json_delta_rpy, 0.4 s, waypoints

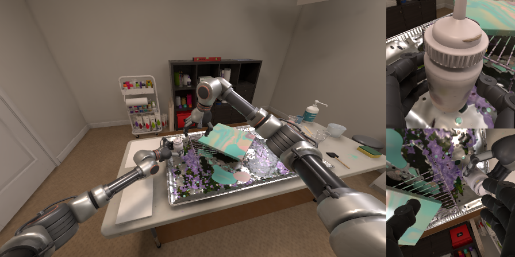R 664 -139 292, 23 13 -96, 23 96 19, 82, tips 0 -50 145, 23 49 147, 0 49 147, -23 49 146. L 766 -45 114, 55 -78 -31, -81 -58 1, 52, tips 0 36 145, 23 -32 147, 0 -34 147, -23 -34 147. Base. Camera 138 -17 654, 83 -16 -53, -19 -98 0

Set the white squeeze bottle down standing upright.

{"right": {"position": {"x": -13.5, "y": -64.3, "z": 14.9}, "rotation": {"roll": 4.0, "pitch": -6.5, "yaw": -0.2}, "grip": 0.73, "thumb": {"thumb_x": 0.0, "thumb_y": -5.7, "thumb_z": 0.0}, "index": {"index_x": 0.0, "index_y": 5.1, "index_z": 0.0}, "middle": {"middle_x": 0.0, "middle_y": 5.6, "middle_z": 0.1}, "ring": {"ring_x": 0.0, "ring_y": 5.8, "ring_z": 0.1}}, "left": {"position": {"x": 16.7, "y": -5.2, "z": -46.8}, "rotation": {"roll": 0.5, "pitch": -0.1, "yaw": 1.0}, "grip": 0.30, "thumb": {"thumb_x": 0.0, "thumb_y": -25.6, "thumb_z": -6.1}, "index": {"index_x": 0.0, "index_y": 13.1, "index_z": -3.1}, "middle": {"middle_x": 0.0, "middle_y": 15.4, "middle_z": -3.1}, "ring": {"ring_x": 0.0, "ring_y": 16.7, "ring_z": -3.6}}, "base": {"forward": 0.0, "left": 0.1, "turn_left": 0.0}}
